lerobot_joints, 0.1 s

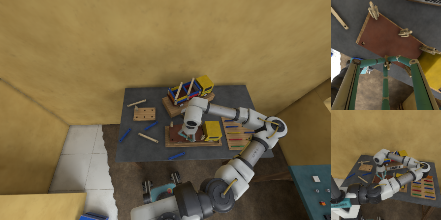R joints 99 68 -89 129 -87 95 -17, 362 -238 930, 0 -4 -100, -22 -97 4, 9, tips 0 -8 197, 11 5 199, -11 5 199. Torso joints 302. Base. Camera 106 -26 1810, 48 -13 -87, -26 -97 0
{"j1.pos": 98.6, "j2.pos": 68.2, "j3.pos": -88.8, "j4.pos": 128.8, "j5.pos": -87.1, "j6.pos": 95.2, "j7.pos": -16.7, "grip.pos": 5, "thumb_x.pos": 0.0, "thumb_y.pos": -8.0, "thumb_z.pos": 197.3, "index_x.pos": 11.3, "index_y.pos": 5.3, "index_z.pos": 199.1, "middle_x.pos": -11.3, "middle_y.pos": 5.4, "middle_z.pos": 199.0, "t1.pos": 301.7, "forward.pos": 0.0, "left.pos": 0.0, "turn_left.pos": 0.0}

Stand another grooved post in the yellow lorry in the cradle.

{"j1.pos": 97.9, "j2.pos": 68.4, "j3.pos": -89.1, "j4.pos": 129.0, "j5.pos": -87.9, "j6.pos": 94.6, "j7.pos": -16.7, "grip.pos": 0, "thumb_x.pos": 0.0, "thumb_y.pos": -7.6, "thumb_z.pos": 197.1, "index_x.pos": -6.8, "index_y.pos": 2.3, "index_z.pos": 192.1, "middle_x.pos": 6.6, "middle_y.pos": 3.3, "middle_z.pos": 193.0, "t1.pos": 301.7, "forward.pos": 0.0, "left.pos": 0.0, "turn_left.pos": 0.0}
